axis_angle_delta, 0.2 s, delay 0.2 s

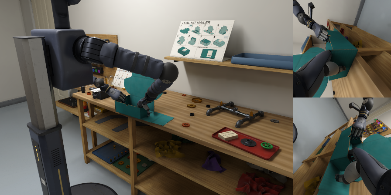R 481 -125 821, 31 5 -95, 0 100 5, 53, tips 15 12 124, 21 81 125, 4 81 125, -13 82 122, -27 84 109. L 503 132 822, 64 -4 -77, 5 100 0, 3, tips 17 -49 124, 21 -68 124, 4 -66 124, -13 -65 121, -28 -68 109. Base. Camera -461 -1004 1381, 70 64 -33, 67 -74 -1

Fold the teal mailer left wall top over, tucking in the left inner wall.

right position: 3.1 -0.8 0.1; rotation: -0.07 -0.43 0.90 5.1; gripper: 5.3; thumb: 0.0 0.0 0.0; index: 0.0 0.0 0.0; middle: 0.0 0.0 0.0; ring: 0.0 0.0 0.0; little: 0.0 0.0 0.0
left position: -0.1 0.2 -0.4; rotation: 0.96 -0.26 0.13 0.3; gripper: 0.0; thumb: 0.6 -3.3 -1.9; index: -0.1 1.7 -0.5; middle: 0.0 1.0 -0.4; ring: 0.0 0.4 -0.1; little: 0.0 -0.1 0.0
base: 0.0 0.0 0.0
